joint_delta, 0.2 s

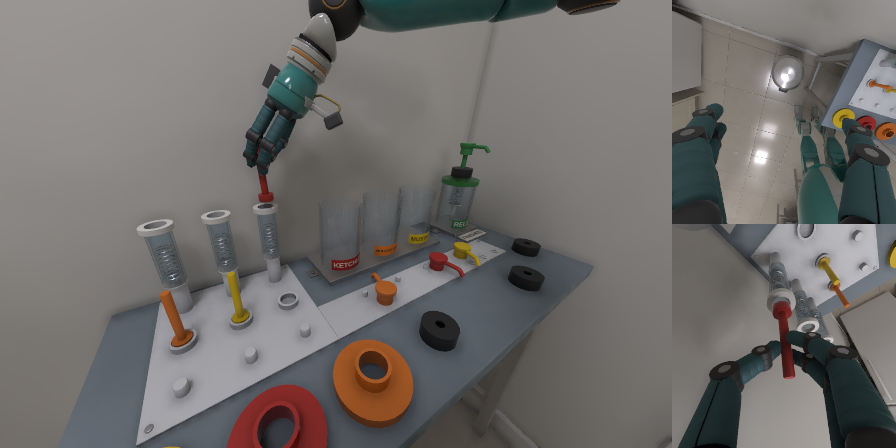R joints 83 83 -70 106 99 -53 -87, 534 -247 237, 37 38 -85, -63 78 7, 3, tips 0 -10 145, 12 11 147, -12 9 146. L joints 116 74 -86 88 -68 98 -51, 490 290 369, 0 0 -100, 0 -100 0, 126, tips 0 75 145, 12 -74 147, -12 -74 147. Torso joints 472. Base. Head -45 24. Camera 174 -65 294, 65 -64 -41, -70 -71 0

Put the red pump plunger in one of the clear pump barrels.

R483511503516490537501497t500508496i500493497m500496499 E501500
